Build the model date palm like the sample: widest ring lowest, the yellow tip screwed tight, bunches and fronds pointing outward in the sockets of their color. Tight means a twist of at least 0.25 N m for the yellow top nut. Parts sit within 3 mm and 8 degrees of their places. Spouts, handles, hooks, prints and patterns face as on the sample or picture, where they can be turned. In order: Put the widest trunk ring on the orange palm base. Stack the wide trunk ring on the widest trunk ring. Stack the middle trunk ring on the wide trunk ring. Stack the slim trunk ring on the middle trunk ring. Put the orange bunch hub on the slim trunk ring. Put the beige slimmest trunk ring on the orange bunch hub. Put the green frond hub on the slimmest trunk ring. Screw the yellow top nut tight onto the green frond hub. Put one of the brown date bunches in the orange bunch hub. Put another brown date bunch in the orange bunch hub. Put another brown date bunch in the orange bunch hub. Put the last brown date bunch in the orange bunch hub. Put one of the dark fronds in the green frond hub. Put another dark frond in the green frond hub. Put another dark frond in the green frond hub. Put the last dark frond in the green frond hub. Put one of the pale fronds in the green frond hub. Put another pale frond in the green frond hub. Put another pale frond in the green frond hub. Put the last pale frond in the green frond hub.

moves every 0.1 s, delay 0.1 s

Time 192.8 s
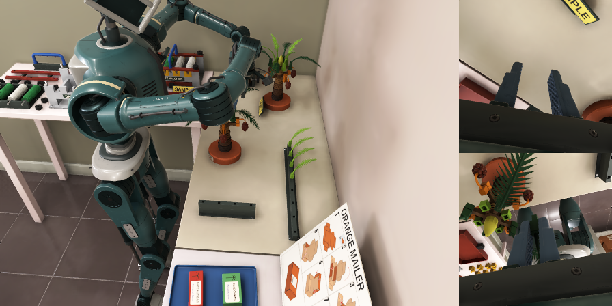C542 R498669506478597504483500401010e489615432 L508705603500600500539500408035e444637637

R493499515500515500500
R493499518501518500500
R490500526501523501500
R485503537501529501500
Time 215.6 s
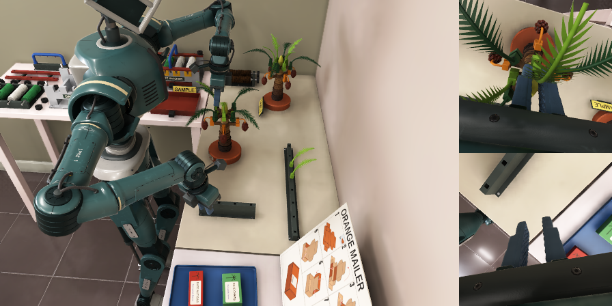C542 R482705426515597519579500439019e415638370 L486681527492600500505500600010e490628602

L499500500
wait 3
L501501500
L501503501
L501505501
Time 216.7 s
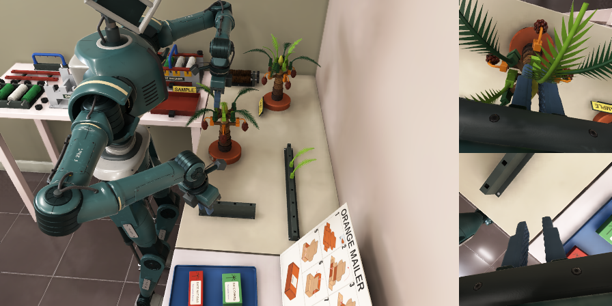C542 R482705426515597519579500439019e415638370 L487683528492600500505500600010e490630602

L500505500
L500505500
L500506500
L500506500
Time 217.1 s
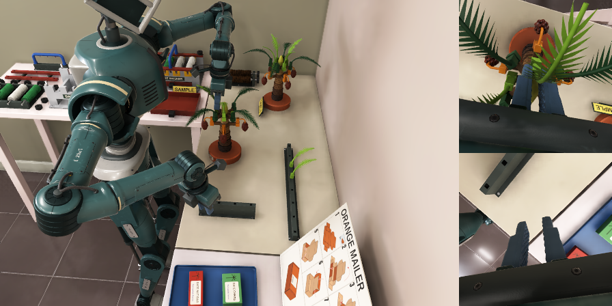C542 R482705426515597519579500439019e415638370 L487685528492600500505500600010e490631602

L500506500
L500506500
L500506500
L500507500
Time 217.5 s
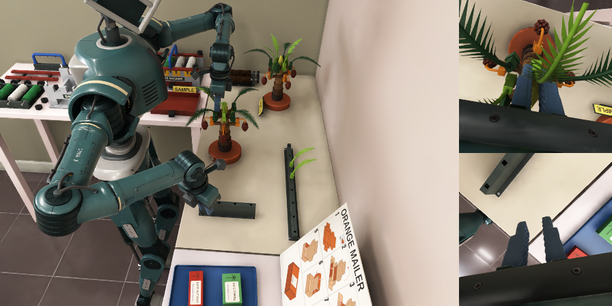C542 R482705426515597519579500439019e415638370 L487687528492600500505500600010e490632602

hold
hold
L500504500
L500501500500500500510
L500501500500500500509
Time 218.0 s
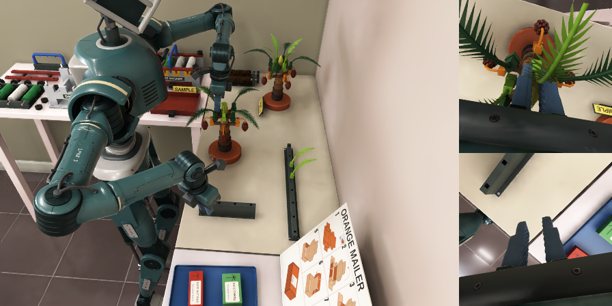C542 R482705426515597519579500439019e415638370 L487687528492600501505500600015e490632602

L500500500
hold
L500498500
L501492500
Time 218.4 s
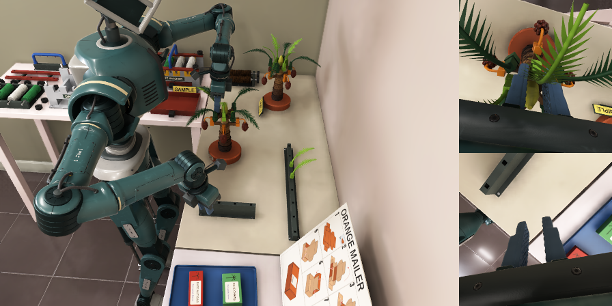C542 R482705426515597519579500439019e415638370 L487687528492600500505500600019e490632602

L502484500e499488499
L502478500
L501475500
L500478500
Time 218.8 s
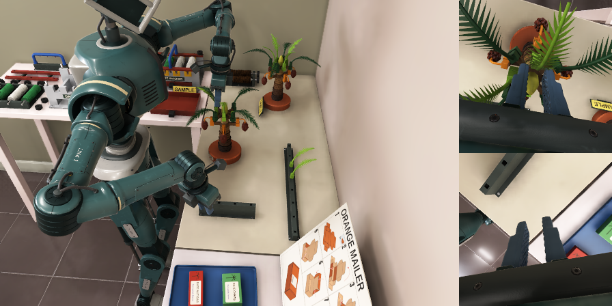C542 R482705426515597519579500439019e415638370 L487678528492600500505500600019e490627602

L502482499
L508480497
L517476494500500500507
L528480489
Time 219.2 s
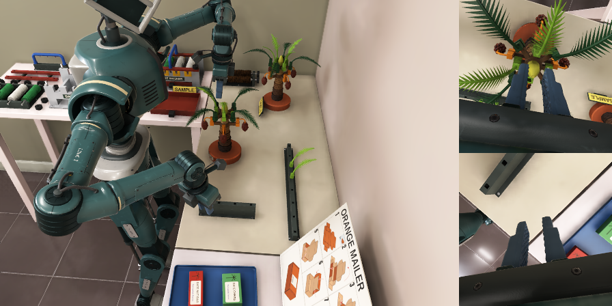C542 R482705426515597519579500439019e415638370 L491669526492600500505500600025e490623600

L536487486e508493481
L532494488e507495483
L524499491500501499500
L520502492
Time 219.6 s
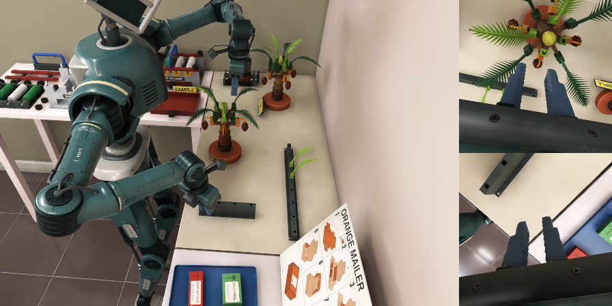C542 R482705426515597519579500439019e415638370 L504665521492600500506500600026e493621593

L521504492500500498500
L530509488
L539514485500500498500
L543522484500501498500
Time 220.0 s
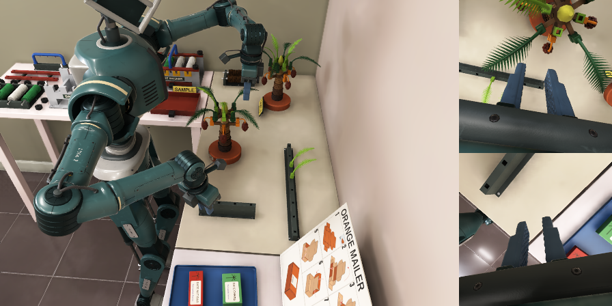C542 R482705426515597519579500439019e415638370 L517669516494600500506500600026e497624586

L543529484500501498500e509511474
L540532484500500497500
L535532486500500497500
L526527490
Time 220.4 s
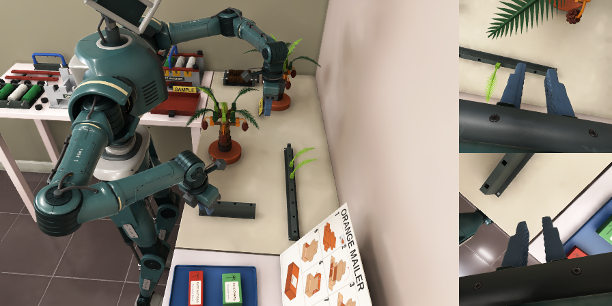C542 R482705426515597519579500439019e415638370 L534681510496600501506499600026e500629575

L519521493499500498500
L514517495
L513517495
L518524493500501498500
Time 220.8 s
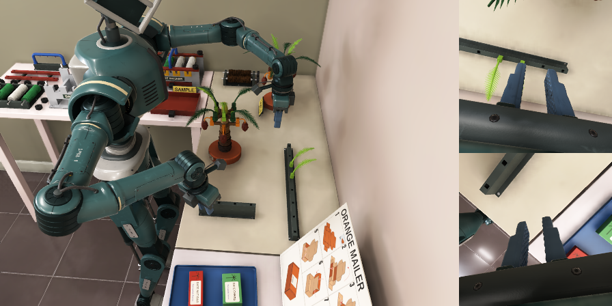C542 R482705426515597519579500439019e415638370 L541689507498600500506500600026e501634569

L523534490
L525542490
L524546491500500499500e498522469
L520547492
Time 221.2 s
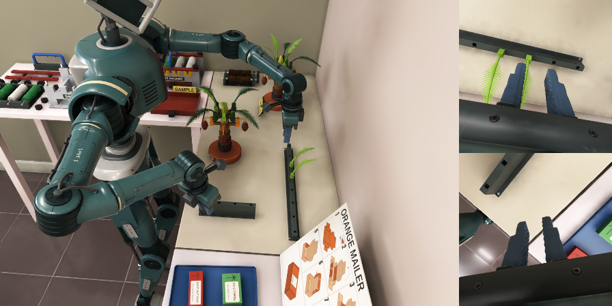C542 R482705426515597519579500439019e415638370 L551706503499600500507500600026e501643558

L514544494
L508535497
L504523499
L501511499
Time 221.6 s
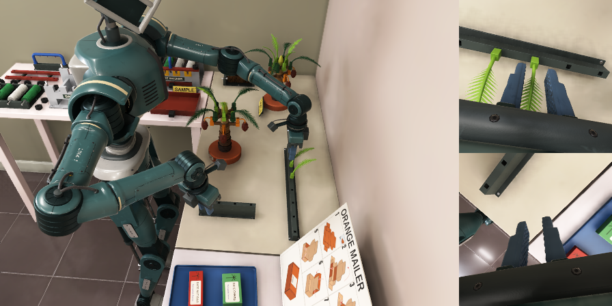C542 R482705426515597519579500439019e415638370 L555721502500600500507500600026e499651548

hold
hold
L500504500
L500509500
L500513500
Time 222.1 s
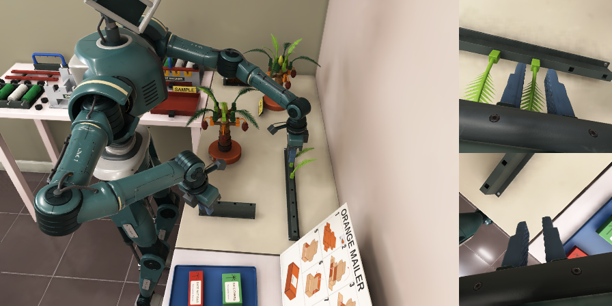C542 R482705426515597519579500439019e415638370 L555723501500600500507500600026e498653547

L500514500
L500513500
L500511500500501500500
hold
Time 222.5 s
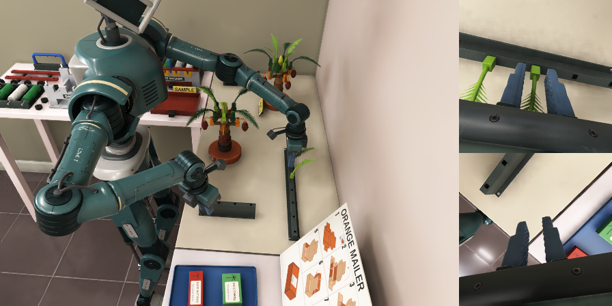C542 R482705426515597519579500439019e415638370 L555729502500600500507500600026e497656545

L500502500
hold
L500500500500500500474
hold
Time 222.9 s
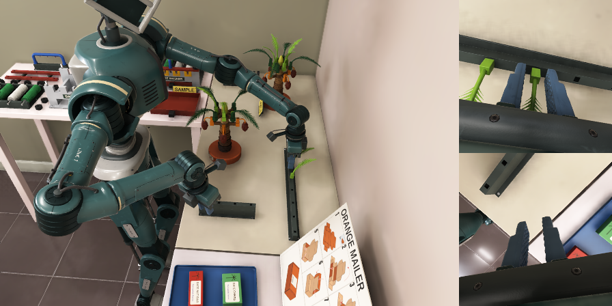C542 R482705426515597519579500439019e415638370 L555730502500600500508500600025e497656544

hold
hold
hold
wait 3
L501492500
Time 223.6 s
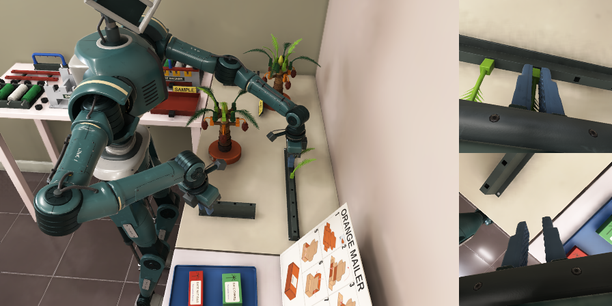C542 R482705426515597519579500439019e415638370 L555730501500600500508500600010e497656544

L500484500
L495475502
L488470505e509480533
L480463509e508474542
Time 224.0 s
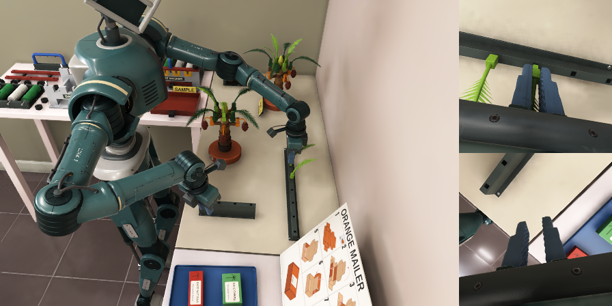C542 R482705426515597519579500439019e415638370 L554722502500600500508500600010e500651553

L473458511e505473544
L470456512e502474540
L470456513500498500500e499475537
L470456514500490500500e496475534
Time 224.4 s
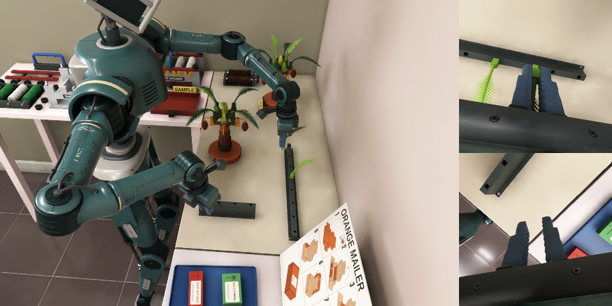C542 R482704426515597519579500439019e415638370 L542704507501600500508500600010e501639570

L470457514500481500500
L473460513500475500500
L477465512500472499500
L483475509500477500500
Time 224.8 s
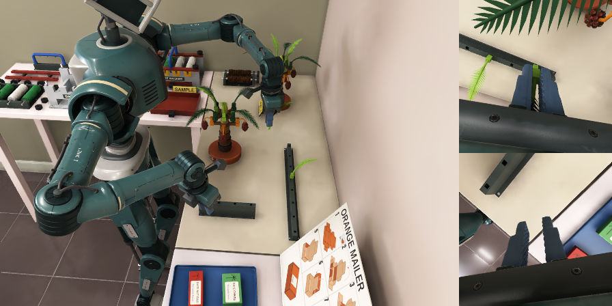C542 R482705426515597519579500439019e415638370 L530687513502600500479500598010e499630582

L488483507500483500500
L490487506501485500500e497490506
L488485507501483499500e496487507
L481481511500475499500e493486514
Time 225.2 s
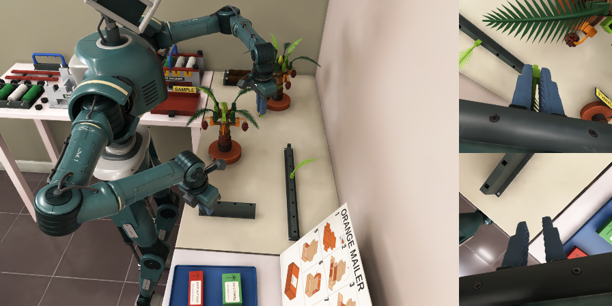C542 R482705426515597519579500439019e415638370 L525679516503600501453500589010e497626585

L474478515500468499500e491484517
L469482519501465500500
L467489520501466500500
L471497517501471500500
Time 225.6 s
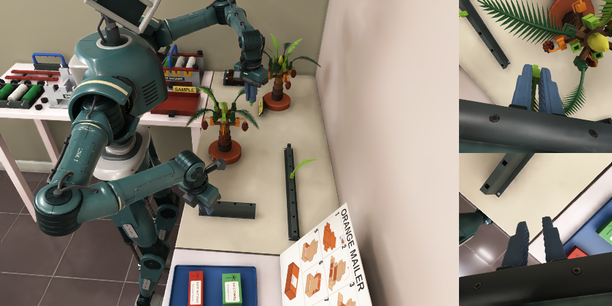C542 R482705426515597519579500439019e415638370 L513671523503600504419501558010e493620594

L477502513501478500500
L483506510501484500500
L485508509501486500500
L480512512501484500500
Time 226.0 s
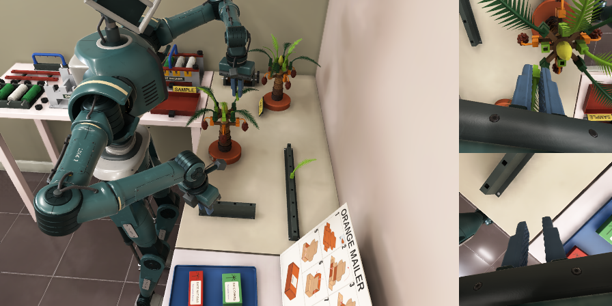C542 R482705426515597519579500439019e415638370 L503672528503600506405501531010e490620599

L475516514501481501500e493503514
L479517512500484501500e494504510
L488515507500490500500e497505506
L495510503500495500500e499504503
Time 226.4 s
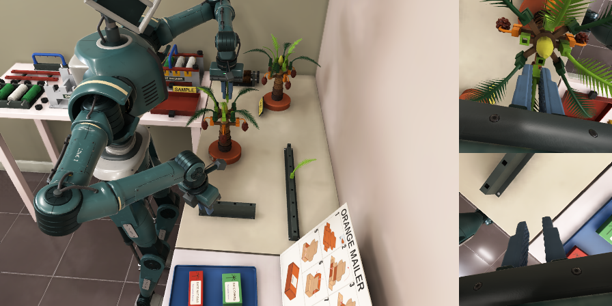C542 R482705426515597519579500439019e415638370 L494679533501600508400500507010e488622603

hold
hold
hold
L500501500
L500503500
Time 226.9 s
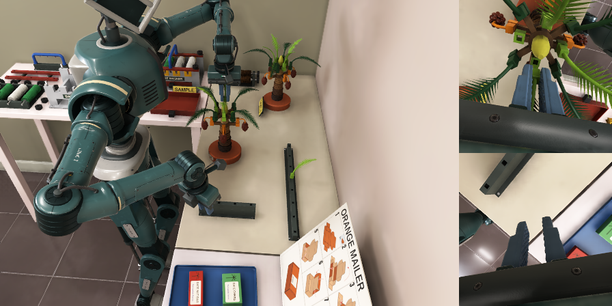C542 R482705426515597519579500439019e415638370 L494681534501600508400500505010e488623604

L500505500
L500505500
L500505500
L500505500
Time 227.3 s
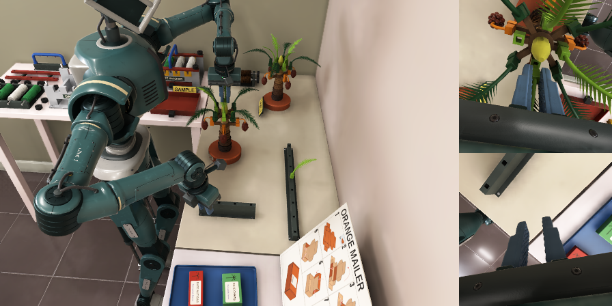C542 R482705426515597519579500439019e415638370 L494683534500600508400500505010e488624604

L500505500
L500505500
L500506500
L500506500
